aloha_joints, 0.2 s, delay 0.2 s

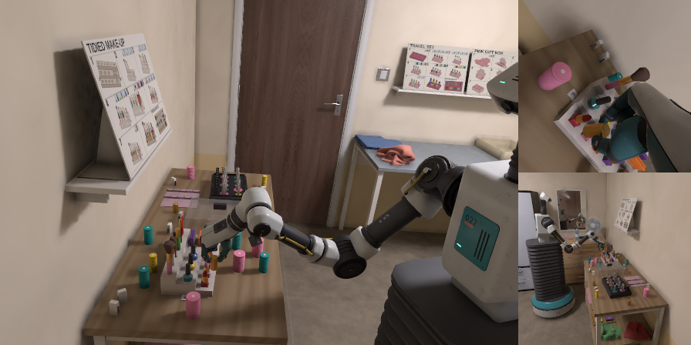R joints 30 15 98 1 -87 -4, 557 -371 111, -2 -26 -97, 100 -6 -1, 8, tips 15 30 124, 15 61 126, 6 45 65, -10 42 57, -22 41 52. Torso joints 312. Base. Camera 716 479 751, -28 -88 -39, -96 27 8
[0.517, 0.268, 1.706, 0.016, -1.523, -0.068, 0.09, 0.015, 0.030, 0.124, 0.015, 0.061, 0.126, 0.006, 0.045, 0.065, -0.010, 0.042, 0.057, -0.022, 0.041, 0.052, 0.312, 0.000, 0.000, 0.000]

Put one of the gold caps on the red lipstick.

[0.570, 0.259, 1.623, 0.046, -1.469, -0.131, 0.00, 0.016, 0.038, 0.123, 0.016, 0.054, 0.123, 0.006, 0.045, 0.064, -0.010, 0.041, 0.058, -0.021, 0.040, 0.052, 0.312, 0.000, 0.000, 0.000]
